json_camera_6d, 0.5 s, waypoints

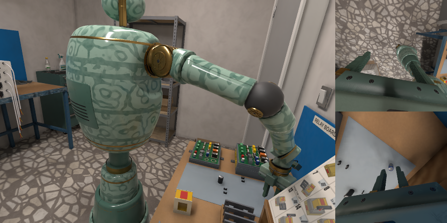R 400 334 688, -6 95 32, 49 31 -82, 28. L -313 -330 1269, -7 95 31, 77 25 -59, 110. Base. Camera 554, 7 -95 -32
{"right": {"position": [0.400, 0.334, 0.688], "rotation": [0.870, -0.103, 0.481, 0.488, 0.309, -0.816], "gripper": 0.028}, "left": {"position": [-0.313, -0.330, 1.269], "rotation": [0.635, -0.199, 0.747, 0.770, 0.247, -0.589], "gripper": 0.110}, "base": [0.000, 0.000, 0.000]}

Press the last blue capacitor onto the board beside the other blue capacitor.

{"right": {"position": [0.400, 0.359, 0.696], "rotation": [0.881, -0.096, 0.463, 0.468, 0.311, -0.827], "gripper": 0.028}, "left": {"position": [-0.313, -0.330, 1.270], "rotation": [0.635, -0.198, 0.747, 0.770, 0.247, -0.589], "gripper": 0.110}, "base": [0.000, 0.000, 0.000]}
